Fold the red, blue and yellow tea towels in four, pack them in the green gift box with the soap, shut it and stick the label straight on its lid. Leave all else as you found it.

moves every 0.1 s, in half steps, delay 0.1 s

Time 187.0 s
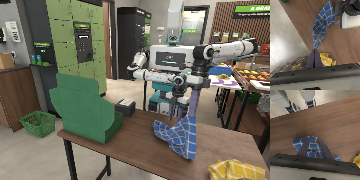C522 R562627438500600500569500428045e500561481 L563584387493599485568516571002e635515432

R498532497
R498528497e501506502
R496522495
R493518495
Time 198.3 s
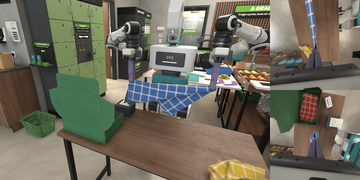C522 R497563443500600500540500592002e462515507 L588557404497600492540509591002e656506443

hold
hold
hold
hold
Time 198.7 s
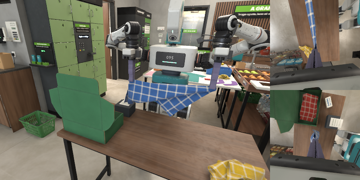C522 R497563443500600500540500592002e462515507 L588557404497600492540509591002e656506443

hold
hold
hold
R498500501501500502509
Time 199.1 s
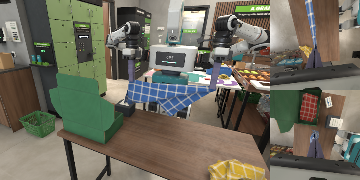C522 R497563443500600500540500592002e462515507 L588557404497600492540509591002e656506443

R496500501
R496500501
R494500502
R494500502500500500509
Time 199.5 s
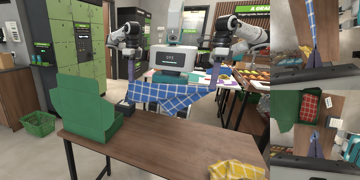C522 R496563443499600501540499592003e463515507 L588557404497600492540509591002e656506443

hold
R497500502
R495500504
R494500502
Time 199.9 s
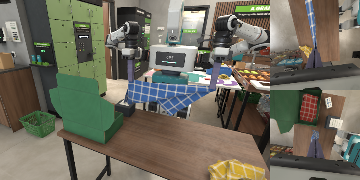C522 R496563444500600501539499592003e462515507 L588557404497600492540509591002e656506443

R494500502
R494500502
hold
hold
